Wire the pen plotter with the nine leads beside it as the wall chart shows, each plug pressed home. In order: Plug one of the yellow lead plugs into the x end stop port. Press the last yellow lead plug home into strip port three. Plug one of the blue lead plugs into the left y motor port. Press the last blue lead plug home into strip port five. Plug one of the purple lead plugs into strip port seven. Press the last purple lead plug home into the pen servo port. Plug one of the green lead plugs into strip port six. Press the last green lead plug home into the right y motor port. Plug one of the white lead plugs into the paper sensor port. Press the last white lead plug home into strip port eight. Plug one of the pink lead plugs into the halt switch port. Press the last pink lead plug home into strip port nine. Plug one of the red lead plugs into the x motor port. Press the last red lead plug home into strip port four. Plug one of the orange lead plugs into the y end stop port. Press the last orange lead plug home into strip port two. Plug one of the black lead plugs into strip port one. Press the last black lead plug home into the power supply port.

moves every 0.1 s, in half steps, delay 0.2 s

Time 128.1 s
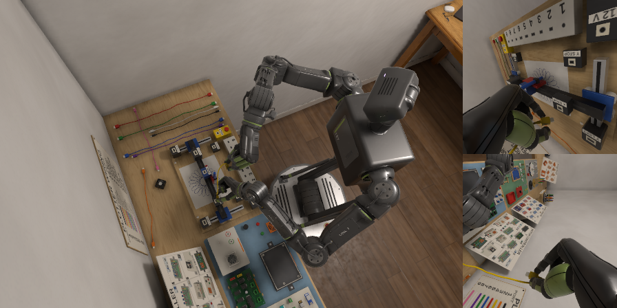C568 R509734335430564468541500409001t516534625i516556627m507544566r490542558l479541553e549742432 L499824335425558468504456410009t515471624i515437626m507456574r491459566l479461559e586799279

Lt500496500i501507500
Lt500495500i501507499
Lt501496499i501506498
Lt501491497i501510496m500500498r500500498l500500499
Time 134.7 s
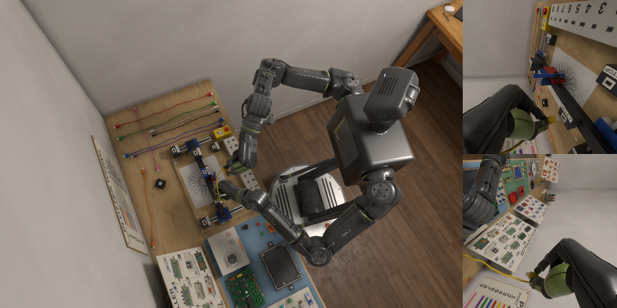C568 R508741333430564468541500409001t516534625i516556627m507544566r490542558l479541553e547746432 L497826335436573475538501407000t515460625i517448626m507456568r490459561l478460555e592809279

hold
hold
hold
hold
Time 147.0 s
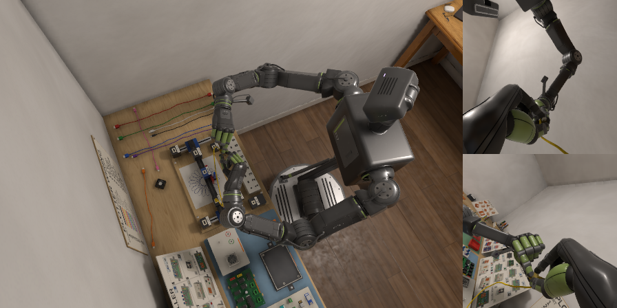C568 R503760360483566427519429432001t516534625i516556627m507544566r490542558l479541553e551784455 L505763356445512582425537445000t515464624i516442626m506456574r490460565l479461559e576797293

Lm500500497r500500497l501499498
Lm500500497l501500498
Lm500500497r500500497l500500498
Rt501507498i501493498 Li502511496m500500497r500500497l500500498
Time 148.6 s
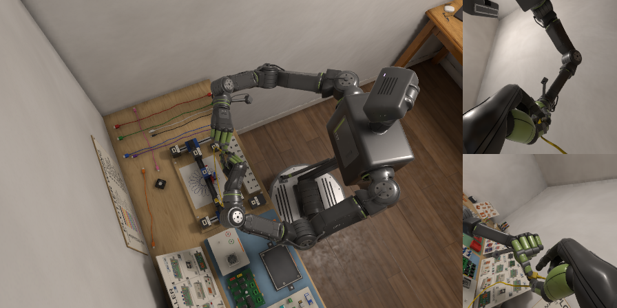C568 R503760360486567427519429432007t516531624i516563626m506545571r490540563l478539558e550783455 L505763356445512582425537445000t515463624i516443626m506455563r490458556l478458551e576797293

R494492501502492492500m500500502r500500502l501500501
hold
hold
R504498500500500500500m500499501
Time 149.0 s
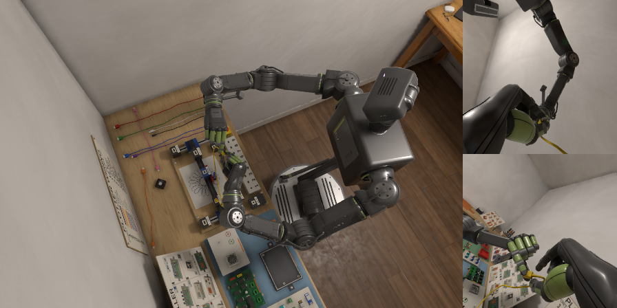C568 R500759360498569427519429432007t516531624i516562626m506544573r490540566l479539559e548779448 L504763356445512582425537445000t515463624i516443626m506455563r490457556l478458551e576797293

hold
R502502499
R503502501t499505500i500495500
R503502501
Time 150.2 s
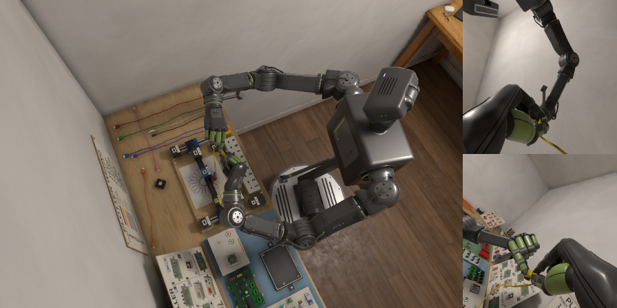C568 R500760360498569427519429432000t515540625i516555626m506543574r490540566l479539560e548779448 L505763356445512582425537445000t515463624i516443626m506455563r490457556l478458551e576797293

Rt500504499i500497499
Rt501504498i501493498m500500498r500501498l500500498
Rt501506498i501491498m500500497r500500497
Rm500500497l500500497
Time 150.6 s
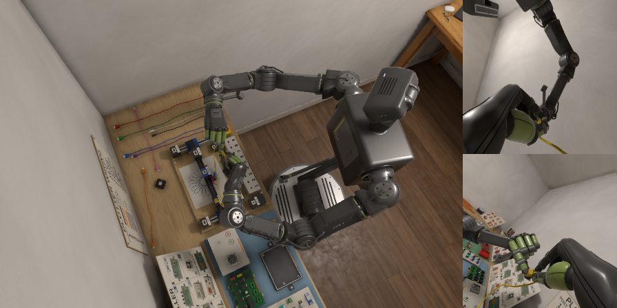C568 R500760361498569427519429432000t514543625i516557626m506543574r490540566l479539560e548779448 L505763356445512582425537445000t515463624i516443626m506455563r490457556l478458551e576797292

R503498498m500500497r500500497
Rm500500497l500500498
Rl500501498
Rr499501499
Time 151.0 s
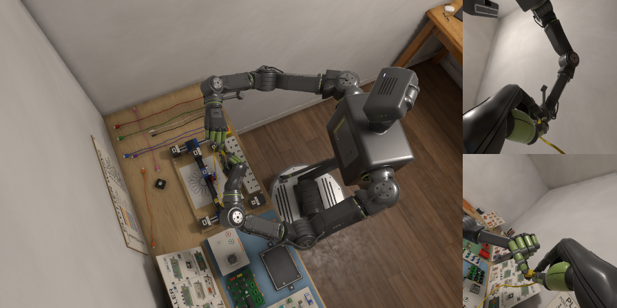C568 R500760360498569427519429432000t514543625i516555626m506544570r491540562l479539557e548779448 L505763356445512582425537445000t515463624i516443626m506455563r490457556l478458551e576797293

hold
Lt501494498i501505498
Lt499500500i500501500
Lt500502500i500498500
Lt500504500i500496500
Lt500508500i499492500m500500502r500501502l500501501
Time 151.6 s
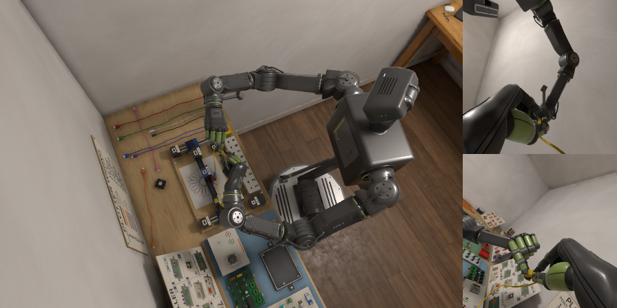C568 R500760360498569427519429432000t514543625i516555626m506543569r490541561l478540555e548779448 L505763356445512582425537445000t515464624i516442626m506455563r490457556l478458551e576797293

Lt500508500i499492500m500503504r500504503l500500503
Lt500505500i499495500m500500505r500501505l500501503
Li499499500m500500504r500501504l501502506
Lm500501504r500498505
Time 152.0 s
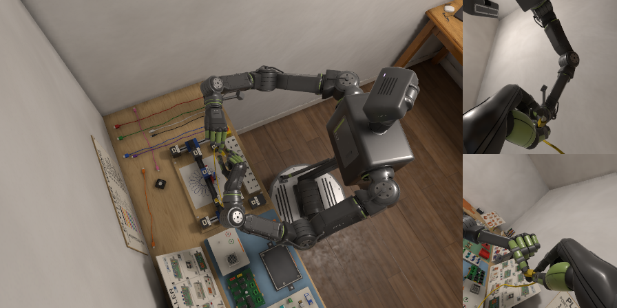C568 R501760360498569427519429432000t514543625i516555626m506543569r490541561l478540555e548779448 L505763356445512582425537445011t515472624i516435626m506457566r490459558l478459553e576797293

Lm500500506r500501505l500500503
L506498494r500501504l500500502
L514496485r500501503
L521494473m500500502
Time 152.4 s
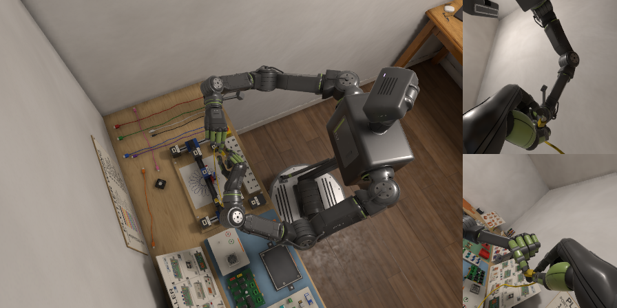C568 R501760360498569427519429432000t514543625i516555626m506543569r490541561l478540555e548779448 L505763356445512582425537445012t515472624i515434626m507457571r490459564l478460558e576797293

L526492466497498499500l501500501e517500469
L529490462492492495500
L529490467487482489500
L528488472484474484500
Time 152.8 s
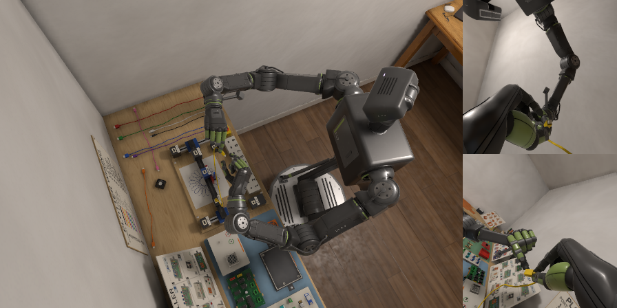C568 R500760360498569427519429432000t514543625i516555626m506543569r490541561l478540555e548779448 L509762350444514581426536443012t515472624i515434626m507457574r490460566l479461559e579798288

L527488475480470482500
L525490476477466481500
L525490476473462479500
L525496471472462477500
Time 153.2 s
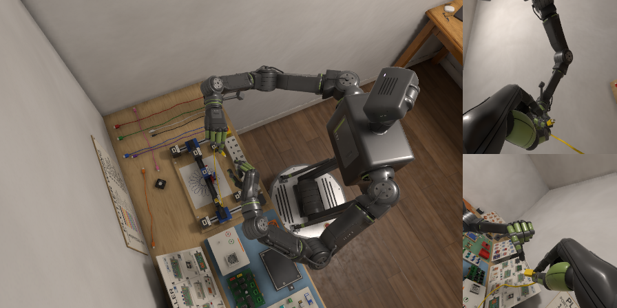C568 R501760360498569427519429432000t514543625i516555626m506543569r490541561l478540555e548779448 L513761343431531566444535425012t515472624i515434626m507457574r490460566l479461560e586797276

L523508463474462476500e537446445
L518526452475462478500
L517540441476464479500
R503498501 L516552433477466481500
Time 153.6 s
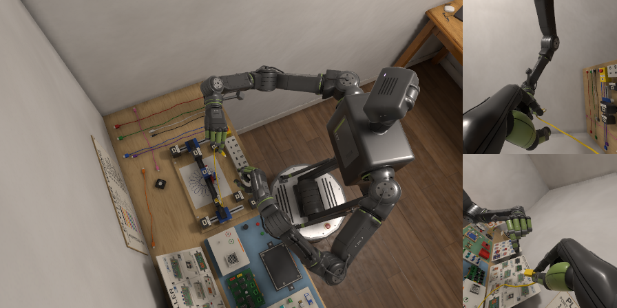C568 R501760360498569427519429432000t514543625i516555626m506543569r490541561l478540555e548779448 L517763335424554536474525407012t515472624i515434626m507457574r490460566l479461560e594786264

L514558429480470482500
L513564427483474482500
L510566427485478486500
L509564432487484489500
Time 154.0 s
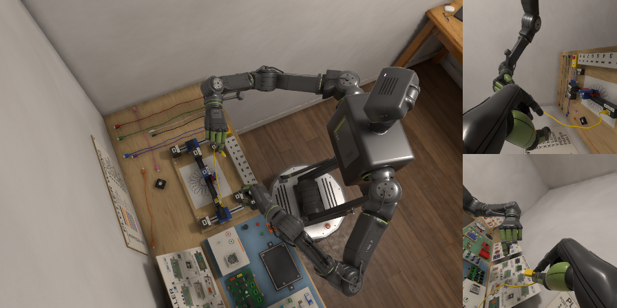C568 R501760360498569427519429432000t514543625i516555626m506543569r490541561l478540555e548779448 L520775319427568508500512401012t515472624i515434626m507457574r490460566l479461560e605782255

L507560438490488492500
L505552446492490495500
L506544455494492497500
L505534465496494498500
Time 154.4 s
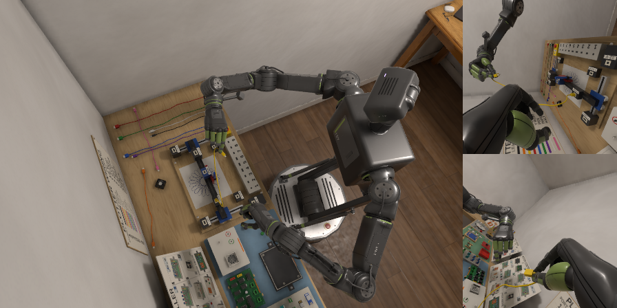C568 R501760360498569427519429432000t514543625i516555626m506543569r490541561l478540555e548779448 L522789304432573494513503401012t515472624i515434626m507457574r490460566l479461560e614783251

L504526472496496498500
L503516482
L503506494
hold
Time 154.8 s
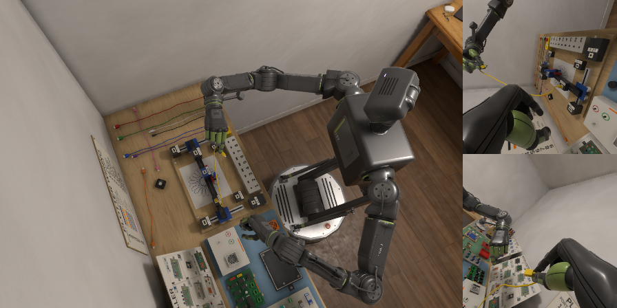C568 R501760360498569428519429432000t514543625i516555626m506543569r490541561l478540555e548779448 L522797296434574489516500401012t515472624i515434626m507457574r490460566l479461560e620783249

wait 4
L500496504
hold
hold
L502498503
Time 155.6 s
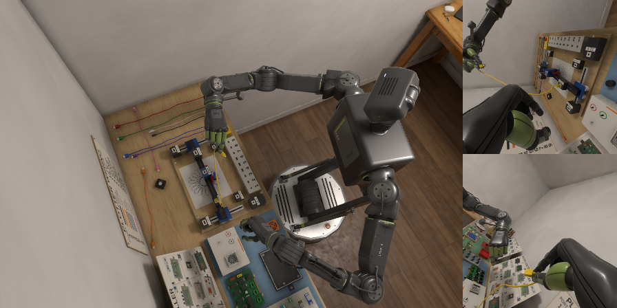C568 R501760360498569428519429432000t514543625i516555626m506543569r490541561l478540555e548779448 L522797295434574489516500401012t515472624i515434626m507457574r490460566l479461560e621783249

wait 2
R512514505501500502500
R522532506502500503500
R529546506505500504500
R535554507505500504500e518532534
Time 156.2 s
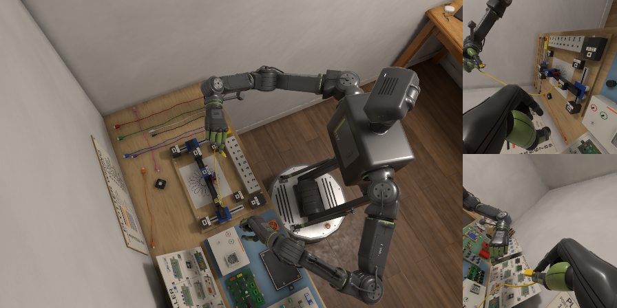C568 R501761360498569428520429432000t514543625i516555626m506543569r490541561l478540555e548780449 L522797296434574489516500401012t515472624i515434626m507457574r490460566l479461560e621783249

R542568508507502508500
R547578509506502510500
R553586508510500513500
R556594509515502517500
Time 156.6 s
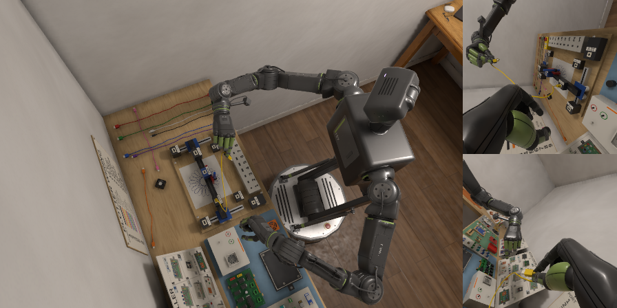C568 R508773361494572431522433429000t514543625i516555626m506543569r490541561l478540555e552788456 L522797296434574489516500401012t515472624i515434626m507457574r490460566l479461560e621783249

R558598508518502522500
R556598509520502526500t501507498i501493498m500500499r500501499e535522547
R553594508524504530500t501508498i501492498l500500499 Le499494498
R547586509528504535500t501509497i501492497m500501498r500501498
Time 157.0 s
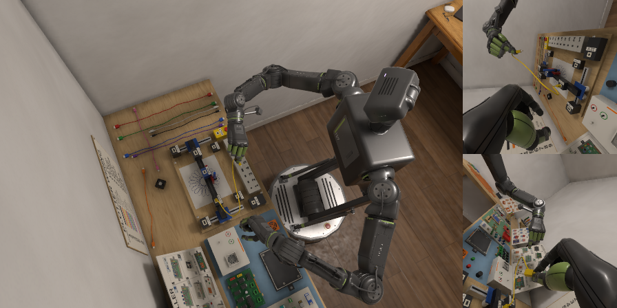C568 R519793363484577438528443423000t514543625i516555626m506543569r490541561l478540555e560797466 L522797296434574489516500401012t515472624i515434626m507457574r490460566l479461560e621784249

R539574507529504537500i501491497m500501498l500500498
R528564504531504537500t502512497i502489497m500501498r500501498
R521558504529504537500m500500498l501501498
R516558504523504531500t502512497i502491497
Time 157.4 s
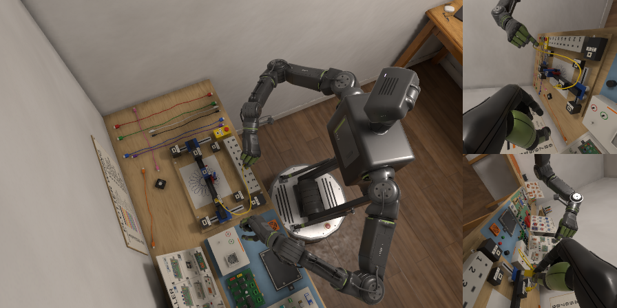C568 R528813365462580454537467413000t514542625i516554626m506544567r490542559l478540554e565798474 L522797296434574489517500401012t515472624i515434626m507457574r490460566l479461560e621783249

R512560505516504519500t501511497i501492498m500499500l501500500
R509558504508502509500m500500502r500499501l500499501
R505550504l500499502
R504540502m500500502r500499502
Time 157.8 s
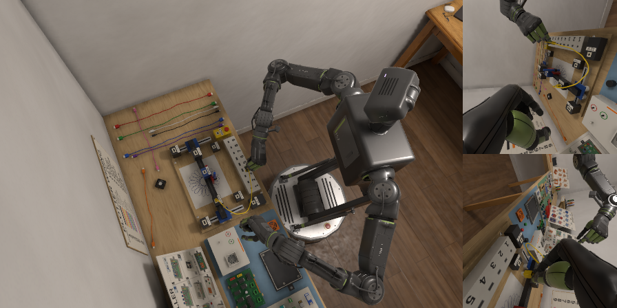C568 R531826366444577469539491408000t515540626i517553626m506544565r490543558l479541552e567800474 L522797296434574489516500401012t515472624i515434626m507457574r490460566l479461560e621783249

R501522502
hold
hold
hold
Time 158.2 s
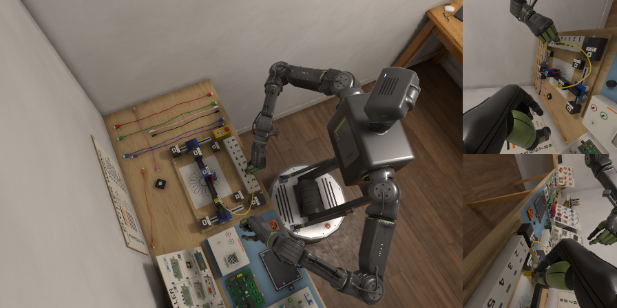C568 R531834366443576470539493408000t514541626i516554626m506544567r490541560l478540554e569804474 L522797296434574489516500401012t515472624i515434626m507457574r490460566l479461560e621783249

hold
hold
R500496504
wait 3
R501498502501492502500
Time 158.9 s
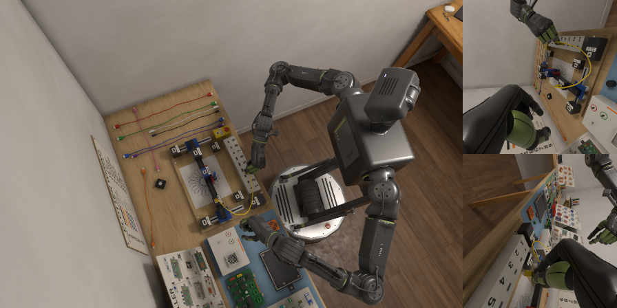C568 R531834367443576470539493408000t514541626i516554626m506544568r490541560l478540554e569804474 L522797296434574489516500401012t515472624i515434626m507457574r490460566l479461560e621783249

R499498503501484502500
R499498505500478500500
R499500505500474500500
R497498506500468500500
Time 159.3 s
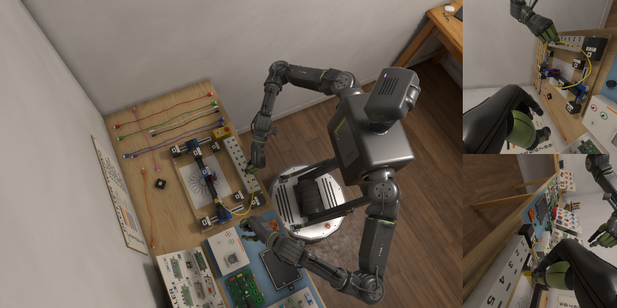C568 R531834366444576467544493411000t514541626i516554626m506544568r490541560l478540554e568802474 L522797296434574489516500401012t515472624i515434626m507457574r490460566l479461560e621783249

R497498506500464500500
R496496505500462500500
R498498504500464500500
R499498503500468500500
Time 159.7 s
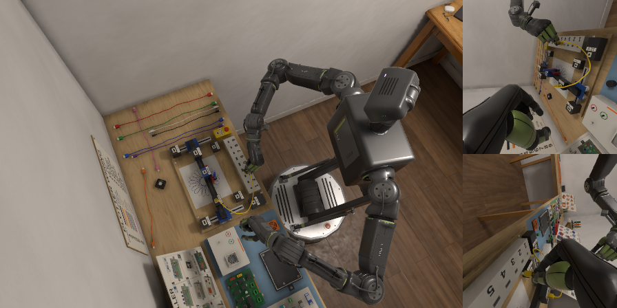C568 R530834367453576455563493423000t514541626i516554626m506544568r490541560l478540554e566800474 L522797296434574489516500401012t515472624i515434626m507457574r490460566l479461560e621783249

R499498503500472500500
R499498503500476500500
R499498503500482500500
hold
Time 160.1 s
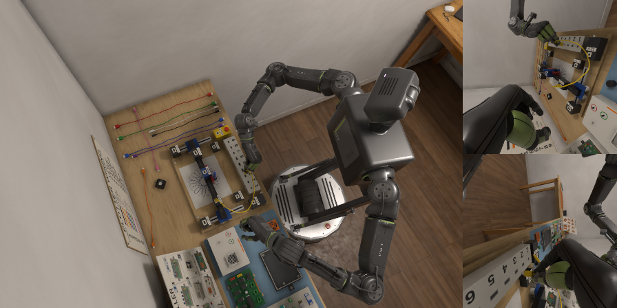C568 R530834367464576446578493438000t514541626i516554626m506544568r490541560l478540554e564800470 L522797296434574489516500401012t515472624i515434626m507457574r490460566l479461560e621783249

R501498502500498500500
hold
hold
R501500502502494499500
R500500500502486499500
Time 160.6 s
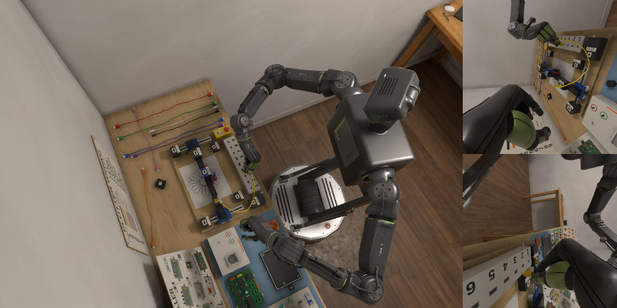C568 R530834367470576442585493447000t514541626i516554626m506544568r490541560l478540554e563801468 L522797296434574489516500401012t515472624i515434626m507457574r490460566l479461560e621783249

R500500500502480499500
R500500500503476501500
R498502501504472500500
R497502499504468500500
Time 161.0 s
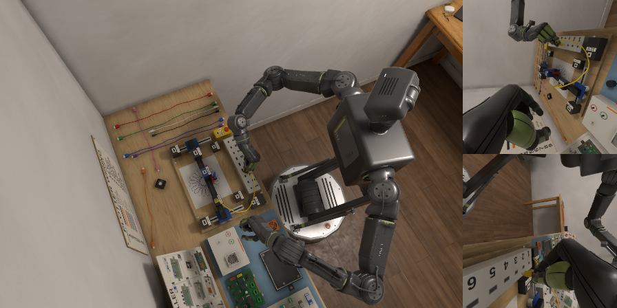C568 R530835367476577441589493455000t514541626i516554626m506544568r490541560l478540554e561801465 L522797296434574489516500401012t515472624i515434626m507457574r490460566l479461560e621783249

R497500499503464498500e472484449
R497500499505462497500
R497500499506462499500
R499502498504466500500
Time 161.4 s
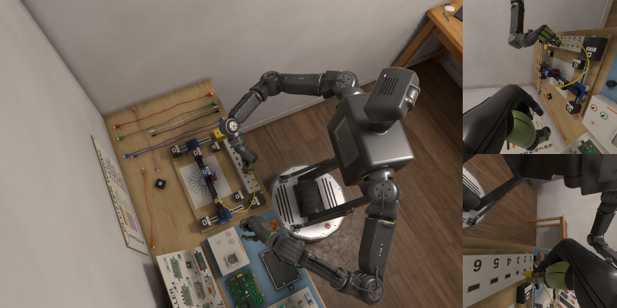C568 R530835367491579439597493476000t514541626i516554626m506544568r490541560l478540554e556799456 L522797296434574489516500401012t515472624i515434626m507457574r490460566l479461560e621783249

R500500500504472500500
R500500500504476500500
R500500500502480499500
R500500500502486499500
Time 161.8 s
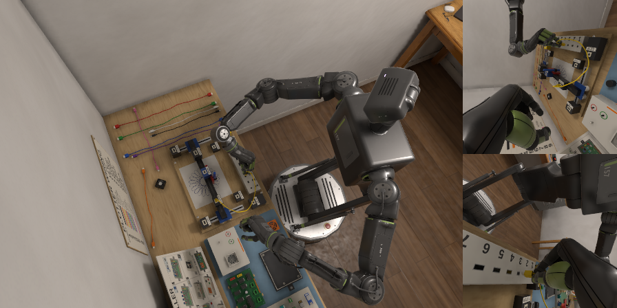C568 R529836366507581441600493501000t514541626i516554626m506544568r490541560l478540554e552796445 L522797295434574489516500401012t515472624i515434626m507457574r490460566l479461560e621782249

hold
R503500501501498502500
hold
R502498503
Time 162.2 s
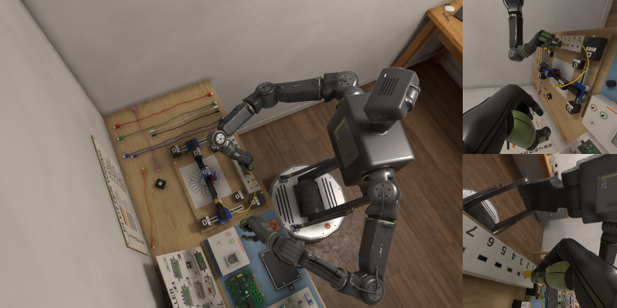C568 R529836366514581443599492512000t514541626i516554626m506544568r490541560l478540554e550794439 L522797295434574489516500401012t515472624i515434626m507457574r490460566l479461560e621782249

hold
hold
hold
R502500503
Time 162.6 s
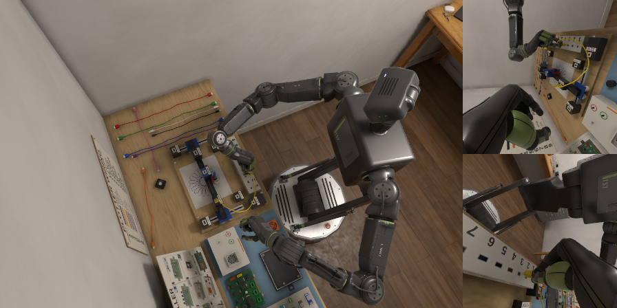C568 R529837366513581444599492512000t514541626i516554626m506544568r490541560l478540554e551794439 L522797296434574489516500401012t515472624i515434626m507457574r490460566l479461560e621782249

hold
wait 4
R501498502500496500500t501512497
R501498502500492500500i501491497
R500498500500488500500
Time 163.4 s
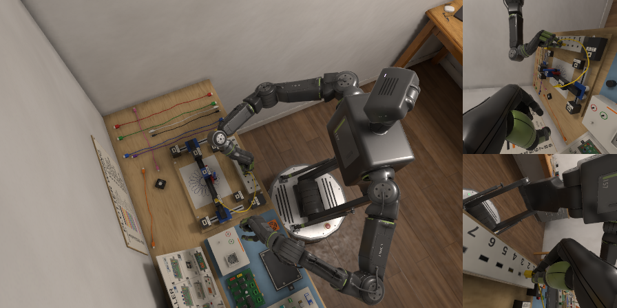C568 R529837366513582444599492512000t514541626i516554626m506544568r490541560l478540554e551794439 L522797296434574489516500401012t515472624i515434626m507457574r490460566l479461560e621782249

R501500502500488500500
R501500502501486502500
R499500503501484502500
R500500500500486500500
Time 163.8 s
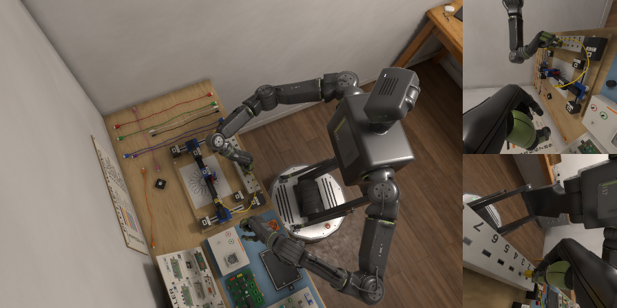C568 R529837366518582445598492521000t514542626i516555626m506544568r490541560l478540554e550793435 L522797296434574489516500401012t515472624i515434626m507457574r490460566l479461560e621782249

R501500502500488500500
R501500502501490502500
R501498502501492502500
R503498501498494501500
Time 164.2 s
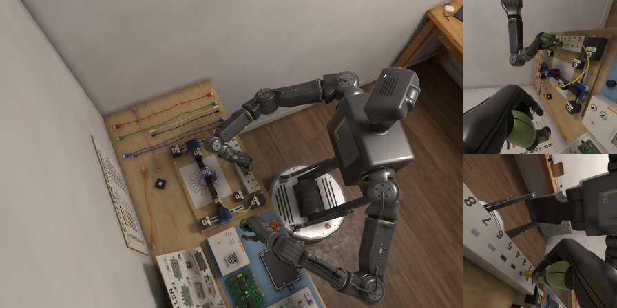C568 R529838366523582447595493531000t514542626i516555626m506544568r490541560l478540554e549792430 L522797296434574489516500401012t515472624i515434626m507457574r490460566l479461560e621782249

hold
R502498503500500500500
hold
R502498503
R502500503499498498500
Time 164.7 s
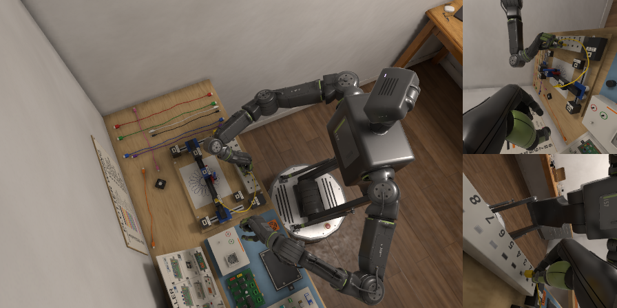C568 R529838366525582448594493534000t514542626i516555626m506544568r490541560l478540554e549791428 L522797296434574489516500401012t515472624i515434626m507457574r490460566l479461560e621782249

R501504502500494496500
R501504502500496496500
R503504501501500497500
R502504503501504497500
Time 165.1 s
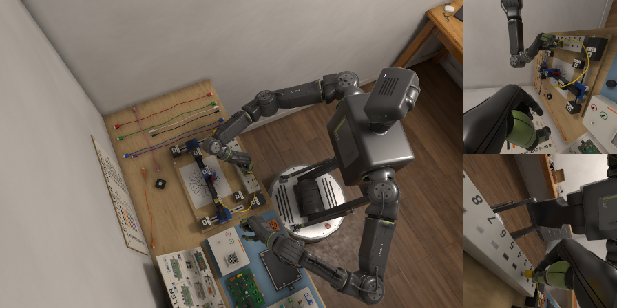C568 R529838366527581448593492535000t514542626i516555626m506544568r490541560l478540554e549791426 L522797296434574489516500401012t515472624i515434626m507457574r490460566l479461560e621782249

R502502503502506496500
R502502503t502512497i502489497m500500499r500500499
Rt502513496i502488496l500501499
R504502502500502500500t502514496i502487496m500500498r500501498l500501498
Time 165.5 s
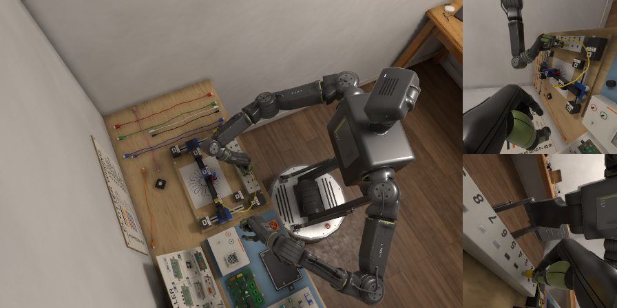C568 R529839366528581449593489534000t514542626i516555626m506544568r490541560l478540554e549791425 L522797296434574489516500401012t515472624i515434626m507457574r490460566l479461560e621782249

Rt502516495i502486495m500500497r500501498
Rt502517495i503485495r500501498l500501498
Rm500500498r500501498
Rt502515495i502486495m500500498
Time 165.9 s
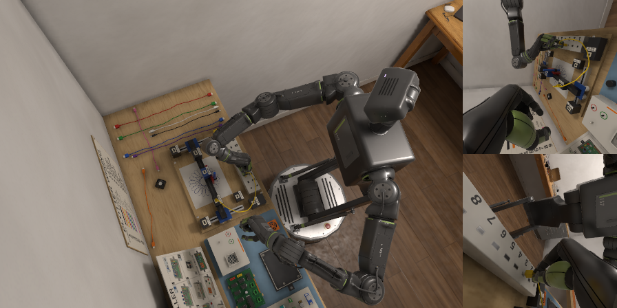C568 R529839366528581449594488532000t514542626i516555626m506544566r490542559l478541553e549791425 L522797296434574489516500401012t515472624i515434626m507457574r490460566l479461560e621782249

R502504503501502497500
R502506503502504496500t501514496i501487496m500500499
R503506501502506496500
R503506501501506497500
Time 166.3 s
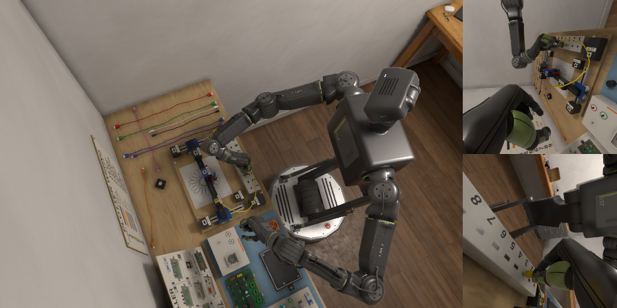C568 R529839366528581448594487532000t514542626i516555626m506545563r490543557l478542551e549792425 L522797296434574489516500401012t515472624i515434626m507457574r490460566l479461560e621782249

R504508502502506499500i502488496
R504508502t502513496m500500501
hold
R501506502
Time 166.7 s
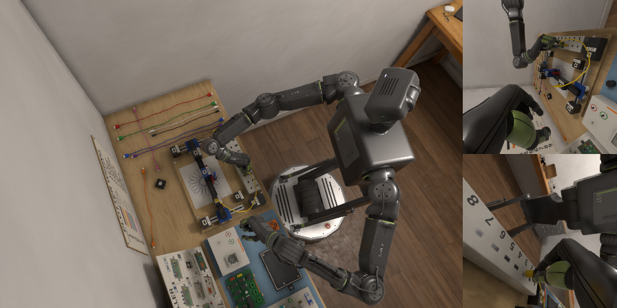C568 R529839366528581448595485528000t513543626i516555627m506545563r490543557l478542551e550792425 L522797296434574489516500401012t515472624i515434626m507457574r490460566l479461560e621782249

R499506503
R501506506
hold
R505506504
